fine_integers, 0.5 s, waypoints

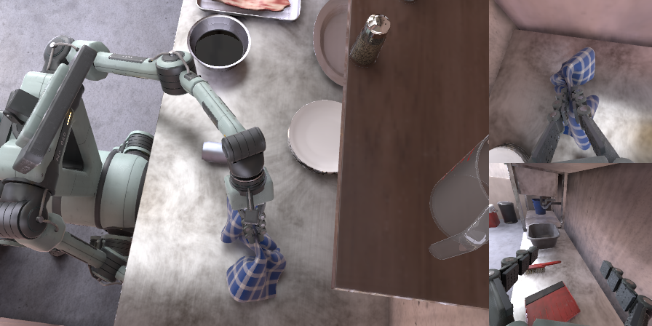R 605 -171 654, 36 88 -31, 91 -40 -10, 116. L 613 -198 1052, 19 -43 -88, -92 -40 0, 6. Camera 578 -403 2013, -1 35 -94, 99 13 4
60483,-17101,65380,-17882,-10783,-12160,11600,61252,-19762,105200,23558,-15391,5854,633

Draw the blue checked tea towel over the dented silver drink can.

60476,-17103,65366,-17888,-10783,-12161,11600,57600,-17292,113714,24233,-15126,5388,436
